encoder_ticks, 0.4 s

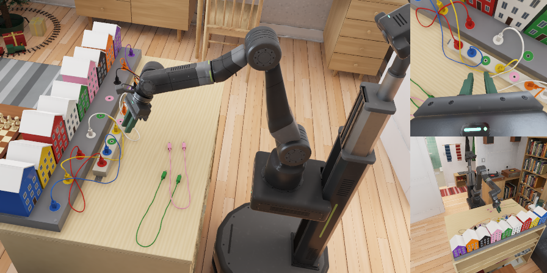R joints -9 31 75 14 50 -33, 656 76 974, 37 25 -89, 58 -82 1, 24. Torso joints 363. Base. Camera 298 1066 1962, 6 -71 -70, -99 -15 7
1941,2402,2900,2205,2618,1677,24,363,0,0,2048

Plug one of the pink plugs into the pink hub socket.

1885,2405,2871,2072,2894,1402,24,362,0,0,2048
